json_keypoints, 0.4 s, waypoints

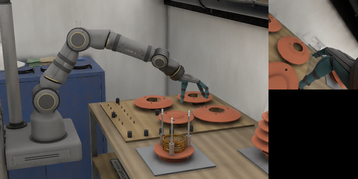R 622 -130 127, 16 -2 -99, 97 -18 17, 81, tips 12 -10 103, 19 85 106, 6 89 105. Base. Camera -35 -1578 628, 26 92 -28, 96 -28 -1
{"arm": {"points": [602.6, -127.3, 245.5, 573.5, -120.8, 118.9, 671.1, -138.5, 135.5], "thumb": [12.2, -9.8, 103.4], "index": [19.4, 84.8, 105.7], "middle": [5.6, 88.8, 105.5]}, "base": [0.0, 0.0, 0.000]}

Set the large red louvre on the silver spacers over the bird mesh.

{"arm": {"points": [668.9, -54.4, 181.6, 638.1, -47.6, 55.3, 735.4, -68.2, 70.6], "thumb": [12.3, -9.3, 103.5], "index": [19.6, 87.9, 104.7], "middle": [5.5, 88.7, 105.4]}, "base": [-0.1, 0.1, 0.000]}
